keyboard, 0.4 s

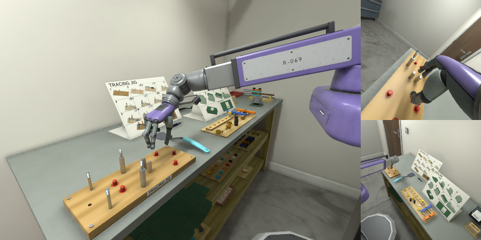R -73 257 521, -8 98 -18, -63 -19 -75, 55, tips 16 12 122, 24 82 123, 6 81 123, -8 32 78, -19 32 71. Base. Camera 358, 0 32 95, 100 1 0

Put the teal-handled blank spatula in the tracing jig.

> d59 r2 w95 i5 l3 x15 thumb 0 3 0 index 0 -5 0 middle 0 -3 0
